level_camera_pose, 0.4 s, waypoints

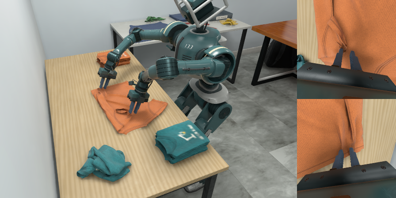R -298 810 1301, -37 91 -20, -79 -42 -44, 20. L -88 806 1036, -34 92 -19, 81 39 44, 22. Base. Camera 1619, 0 57 82, 100 0 0
R425702575463591480421458456020 L478702509466592481581539544022 B500500500

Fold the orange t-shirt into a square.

R434695579481598491415479452020 L486695513483598490586520547022 B500498500
